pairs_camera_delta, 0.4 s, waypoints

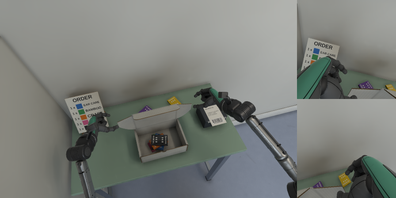R 218 8 850, -70 28 66, 20 -81 55, 27, tips 15 18 124, 15 76 125, 6 44 74, -9 41 66, -22 39 59. L -163 98 823, 66 -4 75, 60 63 -49, 38, tips 15 -10 124, 15 -83 125, 6 -44 74, -10 -40 66, -22 -39 60. Base. Camera 933, -8 -58 -81

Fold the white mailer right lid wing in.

R: position x=-13 y=+5 z=+13 rotation rx=-0.1 ry=-0.3 rz=-0.4 grip=-10 thumb thumb_x=+0 thumb_y=+6 thumb_z=+0 index index_x=+0 index_y=-8 index_z=+0 middle middle_x=+0 middle_y=+0 middle_z=+0 ring ring_x=+0 ring_y=+0 ring_z=-1 little little_x=+0 little_y=+0 little_z=+0 | L: position x=+13 y=+2 z=+12 rotation rx=-0.1 ry=+0.1 rz=-0.7 grip=-10 thumb thumb_x=+0 thumb_y=-5 thumb_z=+0 index index_x=+0 index_y=+8 index_z=+0 middle middle_x=+0 middle_y=+0 middle_z=+0 ring ring_x=+0 ring_y=+0 ring_z=+0 little little_x=+0 little_y=+0 little_z=+0 | base forward=+0 left=+0 turn_left=+0.0
